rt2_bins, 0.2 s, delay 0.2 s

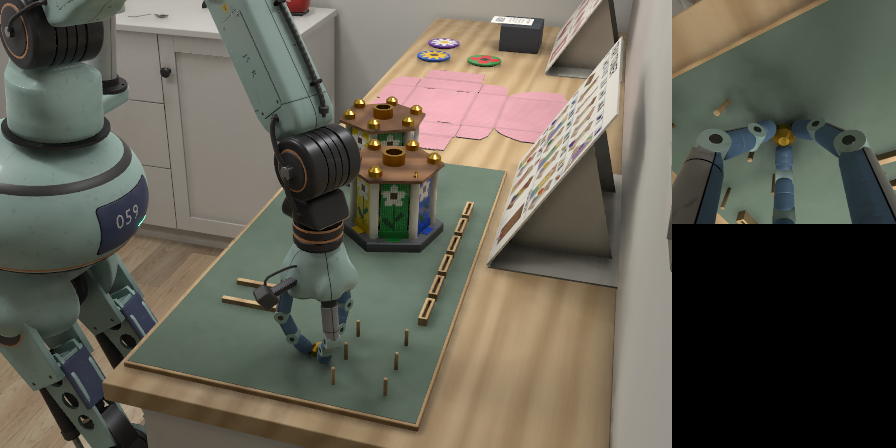R 486 -233 25, 0 0 -100, -60 80 0, 19, tips 0 -17 147, 15 9 147, -15 9 147. Base. Camera 767 -1017 634, -28 84 -46, 95 32 0

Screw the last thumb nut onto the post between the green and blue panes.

0 128 128 128 128 128 128 252 128 131 127 125 127 127 131 127 127 128 128 128
